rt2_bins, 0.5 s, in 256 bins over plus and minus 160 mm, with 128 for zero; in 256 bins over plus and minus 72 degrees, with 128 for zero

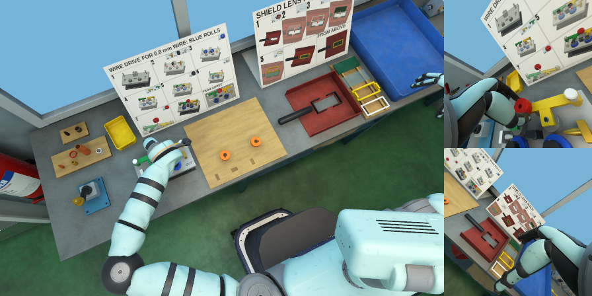R 320 -392 347, 0 0 -100, 100 0 0, 81, tips 13 -10 103, 18 89 104, 3 89 105. L 572 328 113, -1 0 -100, -89 -45 1, 15, tips 13 -21 104, 12 -59 105, 6 -37 56. Base. Camera 243 240 966, 28 -13 -95, -42 -91 0

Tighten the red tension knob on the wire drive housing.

0 128 128 128 128 128 128 0 128 128 128 128 128 128 128 128 128 128 128 128 128 128 23 254 128 128 128 128 128 128 128 128 126 128 128 128
